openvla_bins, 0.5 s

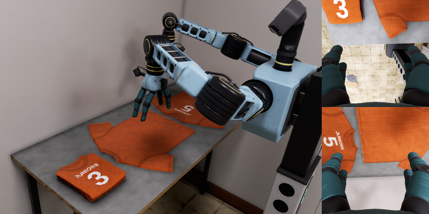R 23 -177 1300, -7 89 45, -64 31 -70, 112, tips 19 -66 131, 19 66 131, -19 66 131, -19 -66 131. L -28 8 955, -7 89 45, 64 -31 70, 112, tips 19 66 131, 19 -66 131, -19 -66 131, -19 66 131. Base. Camera 747, 8 -89 -45

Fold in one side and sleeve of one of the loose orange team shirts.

127 128 128 128 128 128 255 128 128 128 128 128 128 128 128 128 128 128 128 128 128 128 128 128 128 255 128 128 128 128 128 128 128 128 128 128 128 128 123 204 135
